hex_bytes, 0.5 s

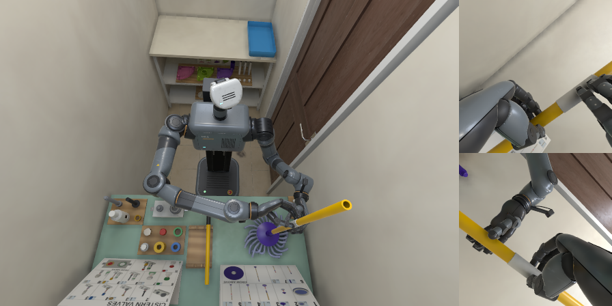R 278 730 84, 78 -6 -62, 62 -2 78, 16, tips 17 35 122, 25 67 124, 6 68 124, -14 65 120. L 298 832 80, -83 0 -56, -56 2 83, 15, tips 16 -30 123, 25 -61 125, 6 -62 124, -14 -62 121. Base. Camera 2051, 6 90 44, 100 -6 0

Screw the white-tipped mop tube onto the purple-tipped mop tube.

7F58147F1AA48087F6FF5800800800800800800800800800800800800800800800800800800FFF800800800800800800800800800800800800800800800
